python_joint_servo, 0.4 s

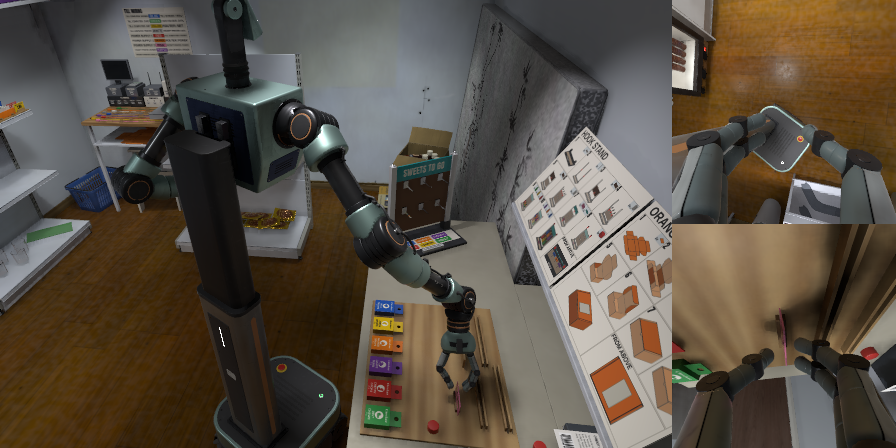R joints -28 50 60 37 -62 48, 83 -694 867, -40 -30 -87, 50 -86 7, 21, tips 0 -20 145, 12 19 147, -12 19 147. L joints -55 10 133 0 -99 -142, 52 292 971, -34 14 -93, 82 52 -22, 39, tips 0 29 146, 12 -28 146, -12 -28 147. Torso joints 942. Base. Camera -685 -921 1878, 65 53 -55, 62 -78 -3
right.servo_j([-0.484, 0.874, 1.053, 0.652, -1.090, 0.841])
right.gripper.move(0.021)
right.move_thumb(0.000, -0.020, 0.145)
right.move_index(0.012, 0.019, 0.147)
right.move_middle(-0.012, 0.019, 0.147)
left.servo_j([-0.953, 0.177, 2.319, 0.004, -1.720, -2.483])
left.gripper.move(0.039)
left.move_thumb(0.000, 0.029, 0.146)
left.move_index(0.012, -0.028, 0.146)
left.move_middle(-0.012, -0.028, 0.147)
torso.move(0.942)
base.move(0.000, 0.000, 0.000)

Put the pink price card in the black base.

right.servo_j([-0.387, 0.809, 0.887, 0.599, -1.018, 0.752])
right.gripper.move(0.022)
right.move_middle(-0.012, 0.019, 0.146)
left.gripper.move(0.040)
